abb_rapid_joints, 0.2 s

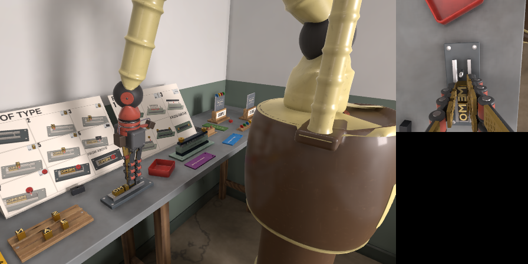R joints -37 37 32 94 -13 13 -42, 478 319 912, 9 0 -100, -100 -2 -9, 16. Torso joints 417. Base. Camera -107 710 1332, 57 -73 -36, -78 -62 2
MoveAbsJ [-36.8,36.6,31.6,94.0,-12.6,13.5,-42.2], vmax, fine, tool0;
g_MoveTo 16.4;
Set_torso [417.1];
Set_base [0.0,0.0,0.0];

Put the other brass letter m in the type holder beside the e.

MoveAbsJ [-36.8,36.7,31.7,93.9,-12.7,13.3,-42.1], vmax, fine, tool0;
g_MoveTo 10.3;
Set_base [0.2,-0.1,0.0];
